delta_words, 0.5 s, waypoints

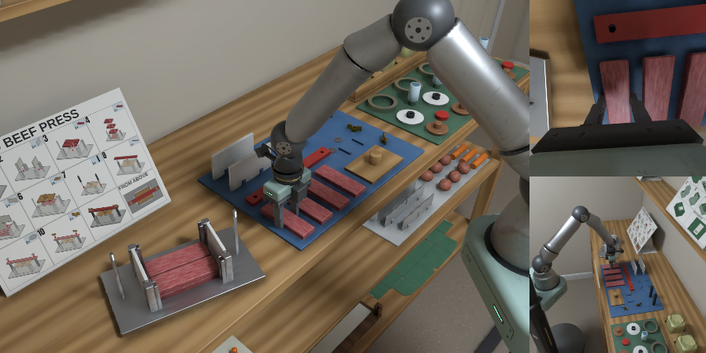R 44 867 915, 0 100 0, 70 0 72, 42. Base. Camera 892, -1 63 78, 100 1 0

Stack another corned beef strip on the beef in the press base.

R up 34 near 1 close 2 B500500501
